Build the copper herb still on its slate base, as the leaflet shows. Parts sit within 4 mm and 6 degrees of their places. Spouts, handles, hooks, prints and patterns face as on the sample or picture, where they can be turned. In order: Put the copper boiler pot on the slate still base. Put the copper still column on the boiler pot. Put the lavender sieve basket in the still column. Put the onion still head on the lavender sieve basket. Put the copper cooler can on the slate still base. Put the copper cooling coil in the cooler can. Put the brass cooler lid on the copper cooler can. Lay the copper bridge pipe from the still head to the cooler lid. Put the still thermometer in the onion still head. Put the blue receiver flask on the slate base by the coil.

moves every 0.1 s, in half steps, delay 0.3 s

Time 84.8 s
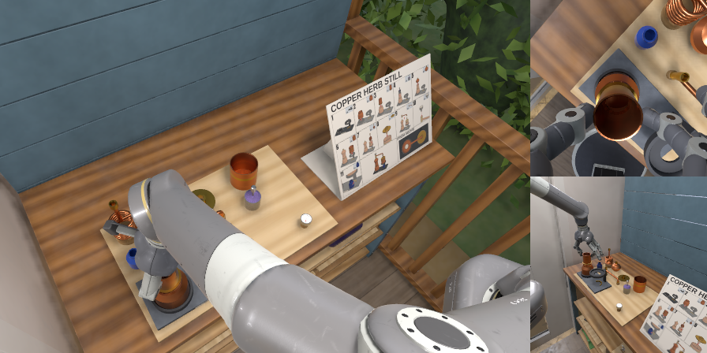C555 R461689325484599506524498597048t500463676i530594677m500534678r470599675e531576258

hold
hold
R502506499t500510498m500485496
Rt500501500m500499500
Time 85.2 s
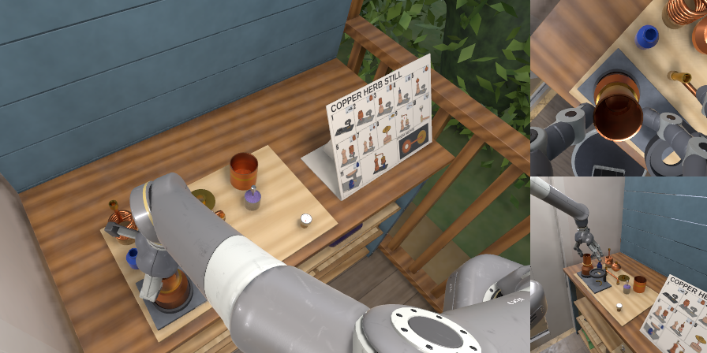C555 R461690325484599506524498597048t500463676i530594677m500534678r470599675e531576258

Rt500498500m500501500
Rt500497500m500502500
Rt500496500m500503500
Rt500493500i500509496m500507500r500507496
Ri500517491r500514491
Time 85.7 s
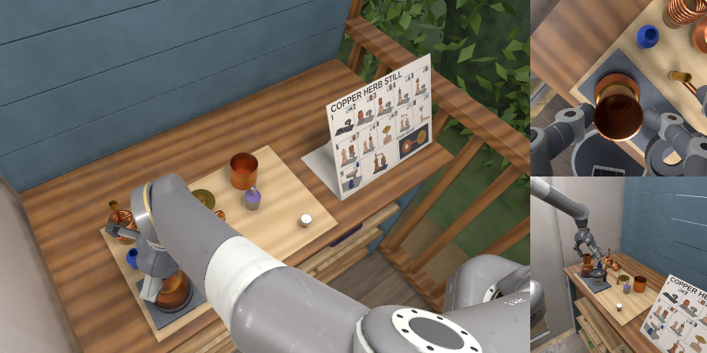C555 R461690325484599506524498597052t500461676i530594677m500536678r470599675e531576258

Rt500497500i500517490r500515491
Rt500499500i500515490r500514490
Ri500513490r500512490
R500494500i500511491r500509492e503502492
